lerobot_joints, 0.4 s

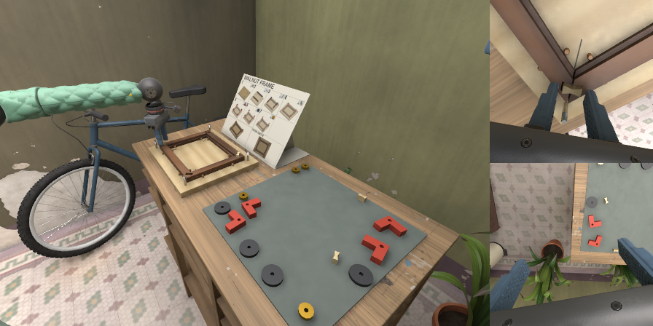R joints 125 60 -92 98 -67 115 -137, 678 -417 483, 0 0 -100, 0 100 0, 110. L joints 87 70 -87 102 -91 90 -30, 740 512 71, 0 0 -100, -88 -48 0, 32. Torso joints 604. Base. Camera 284 -330 519, 64 55 -54, 64 -77 -3
{"right_j1.pos": 125.4, "right_j2.pos": 60.2, "right_j3.pos": -91.8, "right_j4.pos": 97.8, "right_j5.pos": -67.4, "right_j6.pos": 115.5, "right_j7.pos": -137.5, "right_grip.pos": 100, "left_j1.pos": 86.8, "left_j2.pos": 70.5, "left_j3.pos": -86.9, "left_j4.pos": 102.0, "left_j5.pos": -91.3, "left_j6.pos": 89.9, "left_j7.pos": -29.6, "left_grip.pos": 29, "t1.pos": 604.1, "forward.pos": 0.0, "left.pos": 0.0, "turn_left.pos": 0.0}

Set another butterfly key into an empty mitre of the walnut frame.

{"right_j1.pos": 125.4, "right_j2.pos": 60.1, "right_j3.pos": -91.8, "right_j4.pos": 97.8, "right_j5.pos": -67.4, "right_j6.pos": 115.4, "right_j7.pos": -137.5, "right_grip.pos": 100, "left_j1.pos": 87.9, "left_j2.pos": 66.9, "left_j3.pos": -86.1, "left_j4.pos": 106.2, "left_j5.pos": -90.5, "left_j6.pos": 91.7, "left_j7.pos": -22.7, "left_grip.pos": 35, "t1.pos": 603.9, "forward.pos": 0.0, "left.pos": 0.0, "turn_left.pos": 0.0}
